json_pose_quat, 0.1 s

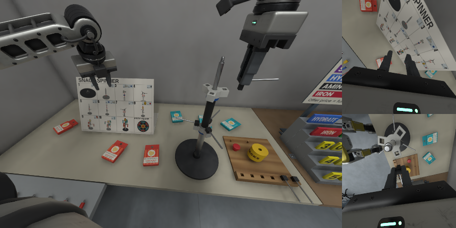R 439 -49 392, 0 0 -100, 98 21 0, 15. L 424 427 303, 21 36 -91, 87 -50 -1, 36. Base. Head 20 40. Camera 120 29 505, 72 26 -64, 34 -94 0
{"right": {"position": [0.439, -0.049, 0.392], "rotation": [0.001, -0.630, -0.776, 0.001], "gripper": 0.015}, "left": {"position": [0.424, 0.427, 0.303], "rotation": [0.109, -0.847, -0.487, -0.184], "gripper": 0.036}, "base": [0.000, 0.000, 0.000], "head": [0.348, 0.700]}

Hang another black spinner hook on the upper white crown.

{"right": {"position": [0.440, -0.032, 0.411], "rotation": [-0.001, -0.582, -0.813, -0.002], "gripper": 0.000}}
